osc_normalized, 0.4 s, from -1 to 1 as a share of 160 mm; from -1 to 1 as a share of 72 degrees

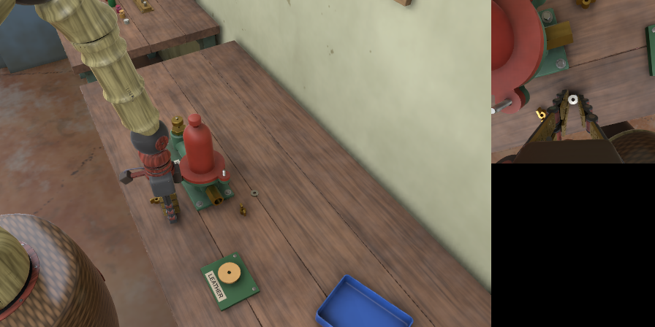R 436 12 28, 0 0 -100, -54 -84 0, 19. Camera 100 -603 902, 49 48 -72, 67 -74 -3

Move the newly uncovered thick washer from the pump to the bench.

[0.002, 0.001, -0.041, -0.001, 0.002, 0.000, 0.48]
